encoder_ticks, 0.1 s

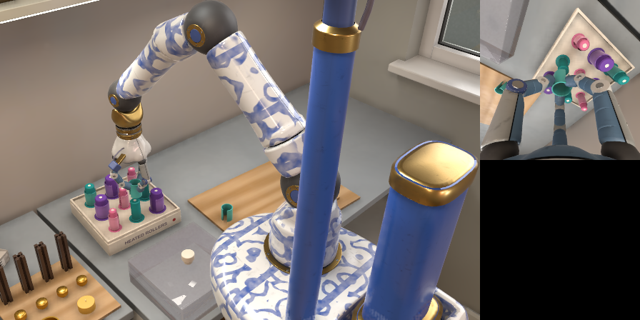R joints -13 36 -2 102 1 43 10, 523 92 934, 0 -1 -100, 100 2 0, 21, tips 0 -18 145, 14 8 144, -20 11 146. Torso joints 587. Base. Camera -419 674 1750, 58 -59 -56, -70 -71 2
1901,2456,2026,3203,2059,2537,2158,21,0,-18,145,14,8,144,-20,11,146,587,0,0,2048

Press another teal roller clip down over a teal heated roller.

1901,2465,2030,3193,2063,2531,2156,7,-1,-7,140,1,6,138,1,-3,133,587,0,0,2048
